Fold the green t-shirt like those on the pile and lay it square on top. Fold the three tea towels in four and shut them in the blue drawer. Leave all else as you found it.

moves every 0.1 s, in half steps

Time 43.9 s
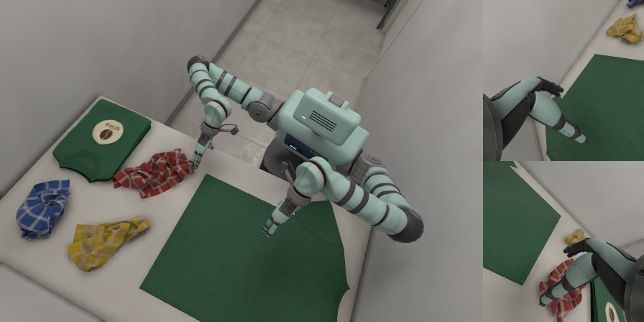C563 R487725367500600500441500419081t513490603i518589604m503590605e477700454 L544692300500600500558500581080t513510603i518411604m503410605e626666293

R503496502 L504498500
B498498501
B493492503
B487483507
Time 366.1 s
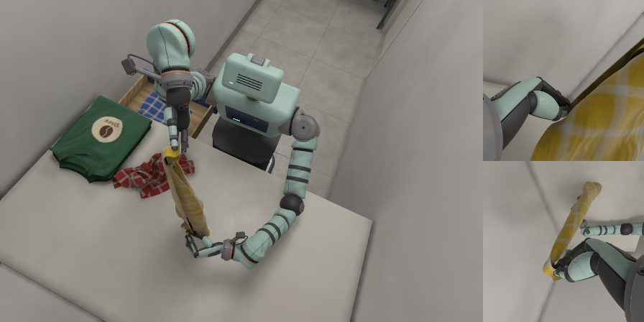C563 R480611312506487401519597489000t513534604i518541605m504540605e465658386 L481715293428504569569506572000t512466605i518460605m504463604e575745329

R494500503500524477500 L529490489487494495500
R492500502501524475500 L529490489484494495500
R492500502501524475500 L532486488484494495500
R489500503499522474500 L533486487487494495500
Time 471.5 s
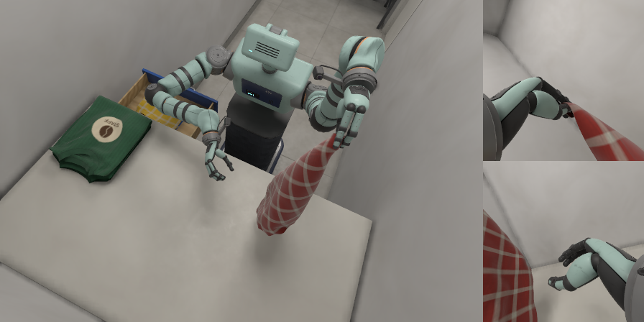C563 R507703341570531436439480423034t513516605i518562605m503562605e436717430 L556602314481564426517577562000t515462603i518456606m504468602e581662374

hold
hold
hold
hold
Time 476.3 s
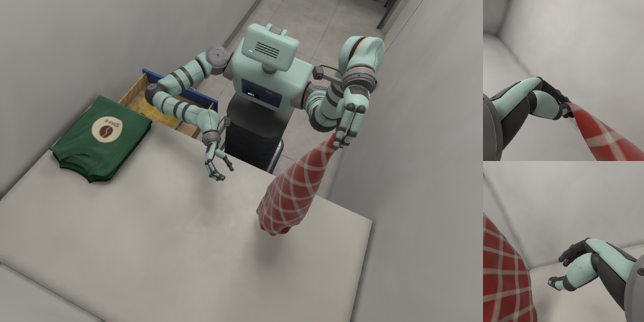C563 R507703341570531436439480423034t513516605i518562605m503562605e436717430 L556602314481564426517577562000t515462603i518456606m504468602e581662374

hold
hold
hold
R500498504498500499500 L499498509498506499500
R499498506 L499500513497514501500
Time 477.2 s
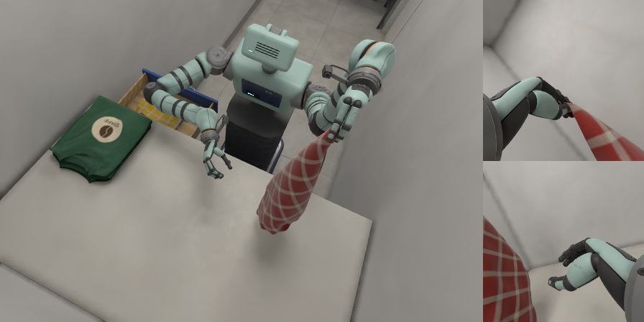C563 R506703343570530436439480424034t513516605i518562605m503562605e435717432 L554603318466561429531579553000t515462603i518456606m504468602e582666372

R494500510e493504508 L495500520494528499500
R494500510 L497500521495526497500
R495500513 L496502519495526497500
R495498513 L495502520495528497500
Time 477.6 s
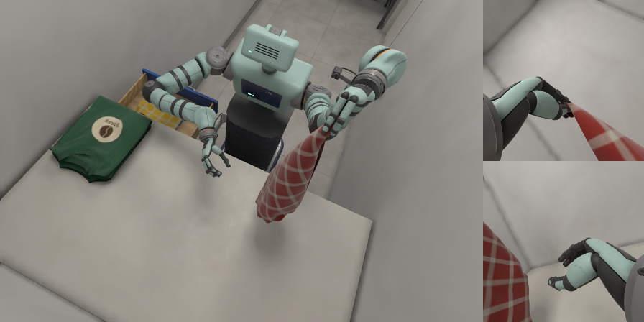C563 R504704345570530436439480424034t513516605i518562605m503562605e433718434 L552604322453559434542581542000t515462603i518456606m504468602e582668370

R494498510498500499500 L497502521495528497500
R494498510 L495502520494528499500
R494500510 L495500520496528500500
R494500510 L496500519497526498500
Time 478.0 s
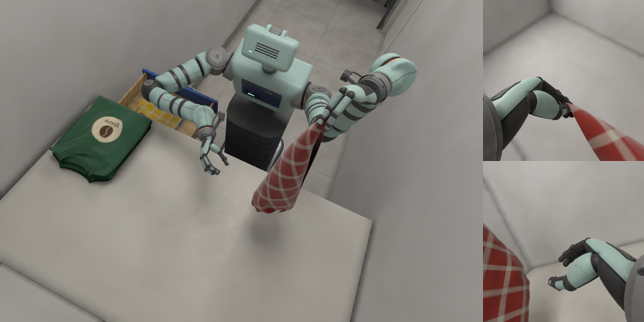C563 R503704347571529435438480424034t513516605i518562605m503562605e431719436 L551605326441557443550581529000t514462603i518457606m504468602e583669369

R494498510 L496502519495526497500
R496498511498500499500 L495502520495528497500
R496500511 L495502520495528497500
R493500512 L495500520494526499500
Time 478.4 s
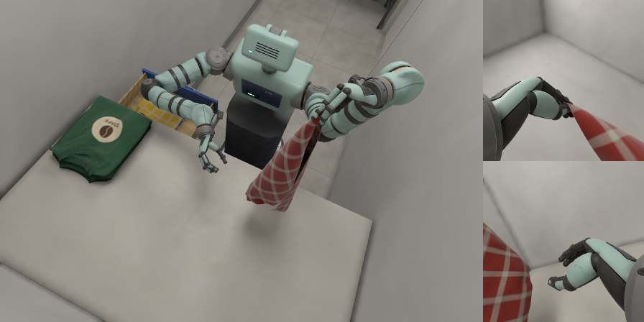C563 R501705349571528435438480424034t513516605i518562605m503562605e430720438 L549606330431556454557581514000t514462603i518457606m504468602e583668369

R493500512 L493500519494526499500
R494498510 L493500519495528497500
R494498510498500499500 L496502519495528497500
R496500511 L496502519495528497500
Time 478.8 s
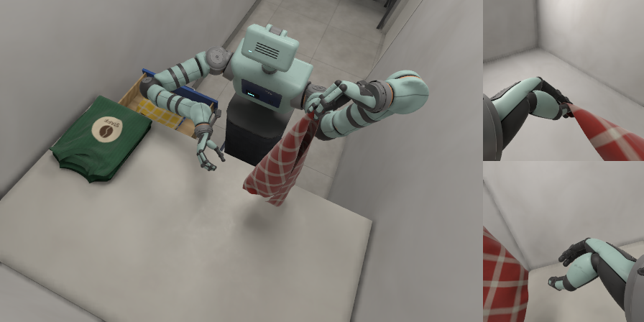C563 R500705351571527435438479424034t513516605i518562605m503562605e429720441 L548607334424556467559580499000t514462603i518457606m504468602e584667370

R496500511 L496502519495528497500
R494498510 L495500520494526499500
R494500510 L493500519494526499500
R494500510499500497500 L493502519495528497500
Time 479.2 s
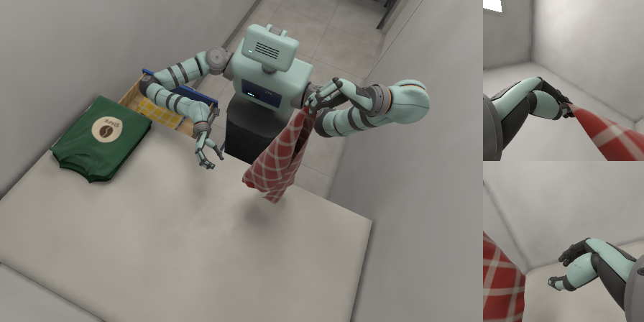C563 R498706353571527435438480424034t513516605i518562605m503562605e428721443 L546607338419556481559579483000t514462603i518457606m504468602e585665371

R493498512 L495502520495526497500
R493498512 L495502520494526499500
R496500511 L494502518494528499500
R497500510 L494502518495526497500
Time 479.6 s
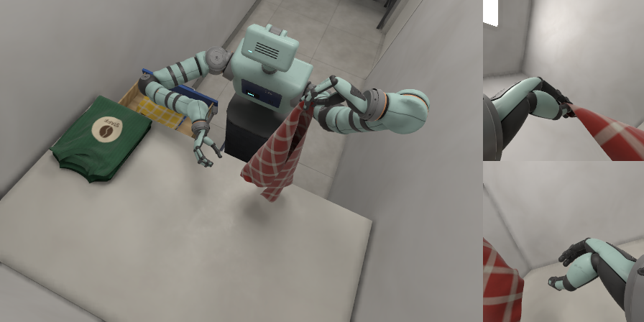C563 R497706355571526435438480424034t513516605i518562605m503562605e426721446 L544608342418557495555577468000t514462603i518457606m504468602e588660374

R497498510 L497500517495520497500
R496498507498500499500 L499500513497512498500
hold
hold
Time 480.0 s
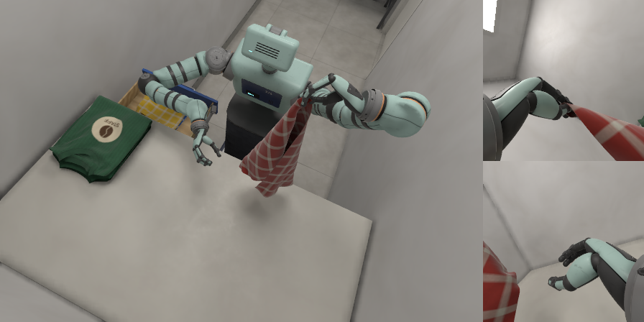C563 R496706356571526435438480424034t513516605i518562605m503562605e426722447 L544608344418558501553576462000t514462603i518457606m504468602e592655378

hold
hold
hold
hold
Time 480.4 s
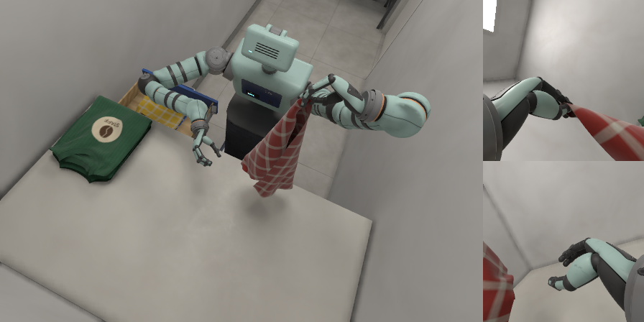C563 R496706355571526435438480424034t513516605i518562605m503562605e426722447 L544608343418558500553576462000t514462603i518457606m504468602e592655378

hold
hold
hold
hold
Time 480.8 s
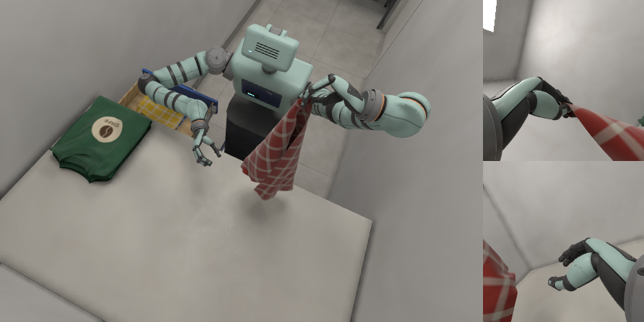C563 R496706355571526435438480424034t513516605i518562605m503562605e426722447 L544608343418558500553576462000t514462603i518457606m504468602e592655378

hold
hold
hold
hold
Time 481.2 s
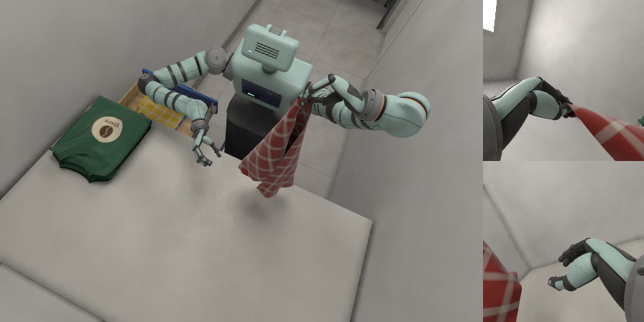C563 R496706355571526435438480424034t513516605i518562605m503562605e426722447 L544608343418558500553576462000t514462603i518457606m504468602e592655378

hold
hold
hold
hold
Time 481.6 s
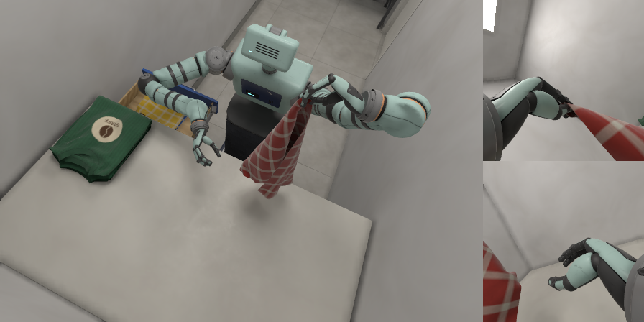C563 R496706355571526435438480424034t513516605i518562605m503562605e426722447 L544608343418558500553576462000t514462603i518457606m504468602e592655378

hold
hold
hold
hold
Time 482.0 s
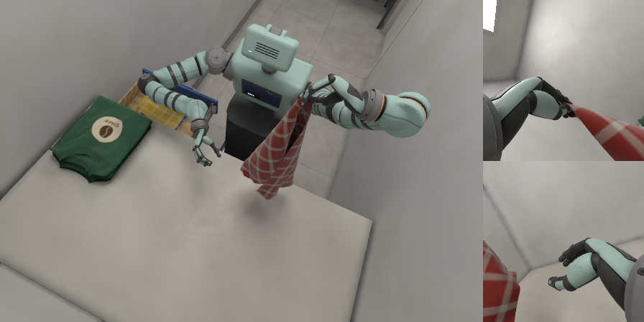C563 R496706355571526435438480424034t513516605i518562605m503562605e426722447 L544608343418558500553576462000t514462603i518457606m504468602e592655378

hold
hold
hold
hold
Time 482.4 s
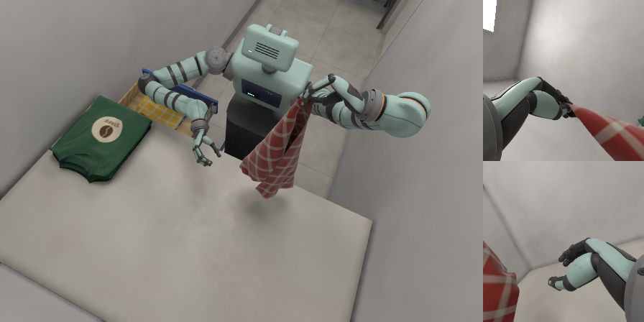C563 R496706355571526435438480424034t513516605i518562605m503562605e426722447 L544608343418558500553576462000t514462603i518457606m504468602e592655378

hold
hold
hold
hold
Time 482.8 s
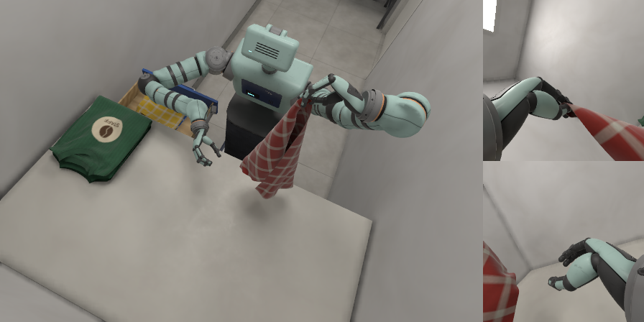C563 R496706355571526435438480424034t513516605i518562605m503562605e426722447 L544608343418558500553576462000t514462603i518457606m504468602e592655378

hold
hold
hold
hold
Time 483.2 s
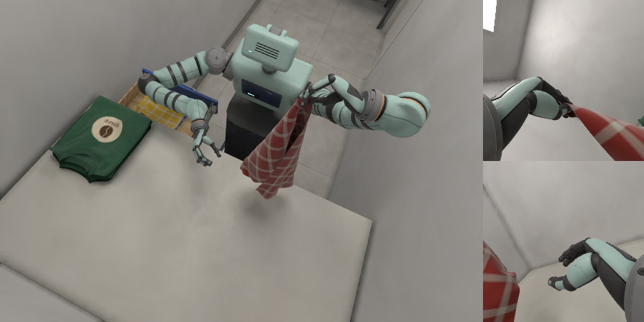C563 R496706355571526435438480424034t513516605i518562605m503562605e426722447 L544608343418558500553576462000t514462603i518457606m504468602e592655378

hold
hold
hold
hold
R501506491497492498500e501504503
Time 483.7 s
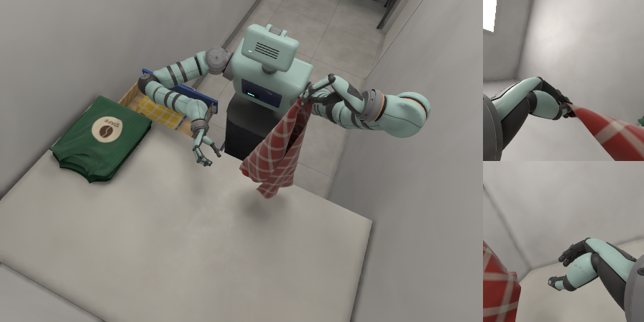C563 R496706355572525435438480424034t513516605i518562605m503562605e426722447 L544608343418558500553576462000t514462603i518457606m504468602e592655378

R500514479494486494500
R502522469493480492500
R505528464492474491500 L500500504500502500500
R512526463487472490500
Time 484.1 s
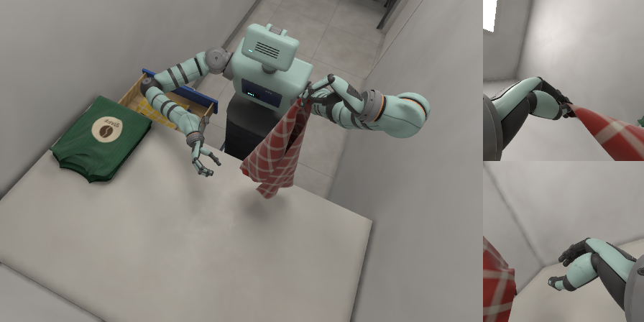C563 R497712348583517447451478416034t513516605i518562605m503562605e427727446 L544608343418558501553576462000t514462603i518457606m504468602e592655378

R517524466487472490500
R521522471490472490500
R527520474491472488500
R535518479490474490500
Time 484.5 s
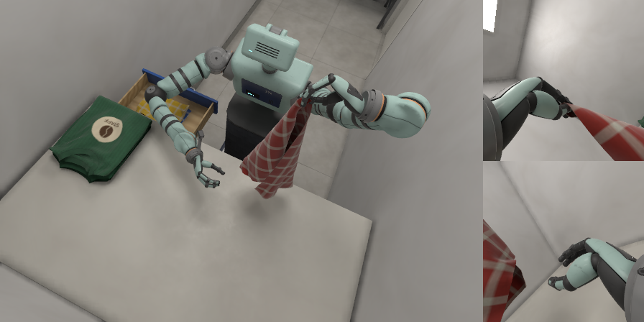C563 R503717341594506465468474409034t513516605i518562605m503562605e431732441 L544608343418558501553576462000t514462603i518457606m504468602e593655378

R542516480491478492500
R548514481492482493500
R554510483494486494500
R557508485496488495500
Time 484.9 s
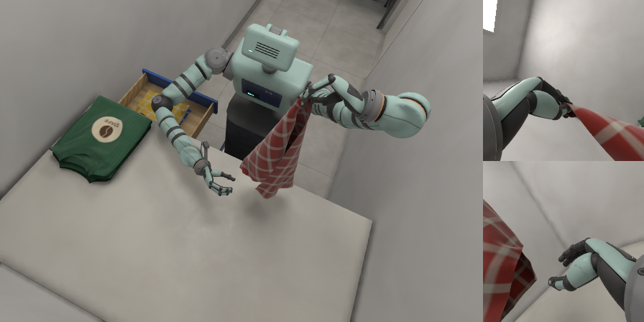C563 R514720337598500478479471407034t513516605i518562605m503562605e439735432 L544608343418558501553576462000t514462603i518457606m504468602e593655378

R555506488496490495500
R542504494498492496500
R527500497499496497500
R513496501498498499500
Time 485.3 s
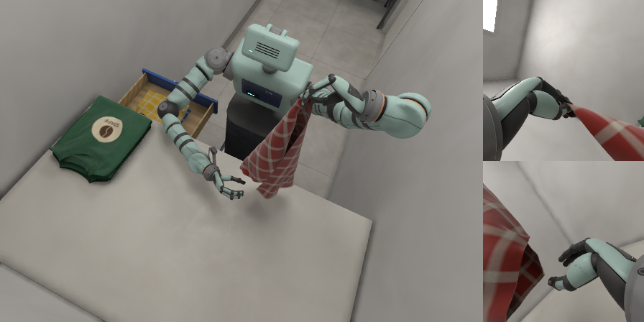C563 R522721335599497483483469406034t513516605i518562605m503562605e445738427 L544608343418558501553576462000t514462603i518457606m504468602e593655378

L500500507
hold
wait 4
R498498503 Li496527484
hold
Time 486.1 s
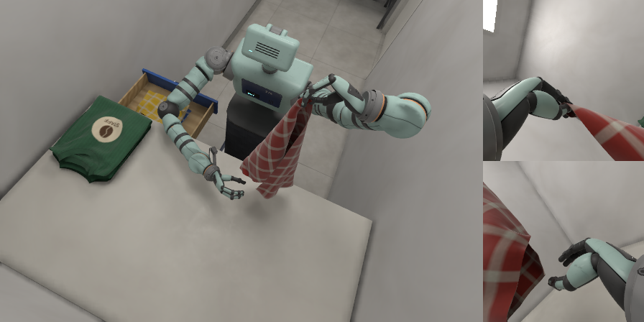C563 R522721335599497483483469406034t513516605i518562605m503562605e446738426 L544608343418558501553576462000t514462603i518457606m504468602e592655378

hold
hold
R509492501t500498500i500502500m500502500
R517488498
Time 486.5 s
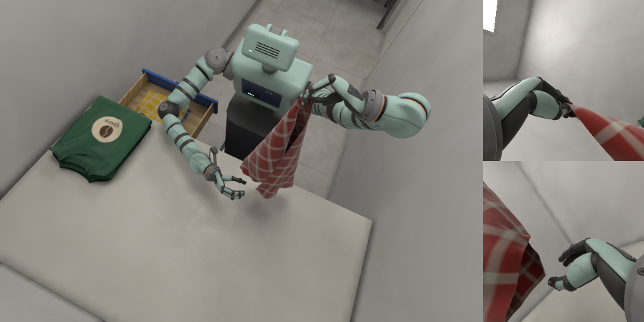C563 R523721335599497483483469406035t513515605i518563605m503563605e446738426 L544608343418558501553576462000t514462603i518457606m504468602e592655378

R524486498i500502500
R528484495
R531484495
R531486495
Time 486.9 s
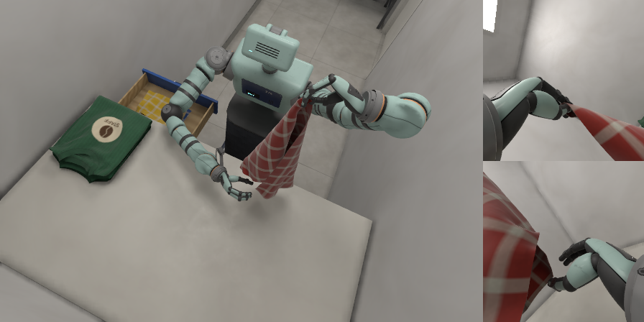C563 R529718333599497484483469406037t513514605i518564605m503564605e450737423 L544608343418558501553576462000t514462603i518457606m504468602e592655378

R531488495
R531488495
R525492496
R514494499
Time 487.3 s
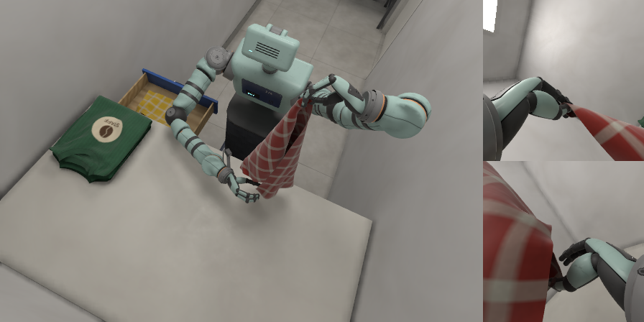C563 R535717332599497483483469406037t513514605i518564605m503564605e454737420 L544608343418558501553576462000t514462603i518457606m504468602e592655378

R506494501
hold
hold
Rt500504500i500498500m500497500
Rt500506500i500495500m500495500
